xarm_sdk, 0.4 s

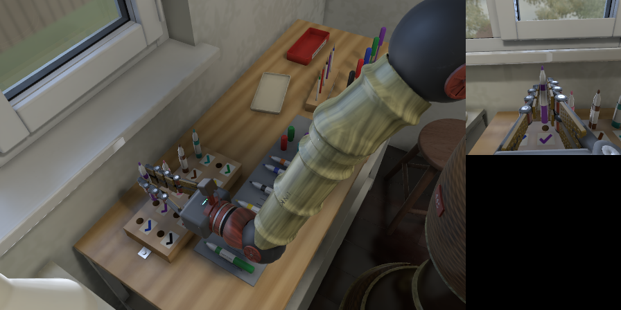R 775 63 140, 93 -35 -5, -35 -93 1, 14. Camera 463 476 755, 19 -63 -76, -97 -23 -6
arm.set_servo_cartesian([775.4, 63.1, 139.8, 164.8, -87.3, -5.6])
arm.set_gripper_position(92)

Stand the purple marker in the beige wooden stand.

arm.set_servo_cartesian([776.4, 61.3, 125.3, 132.2, -88.8, 27.0])
arm.set_gripper_position(3)
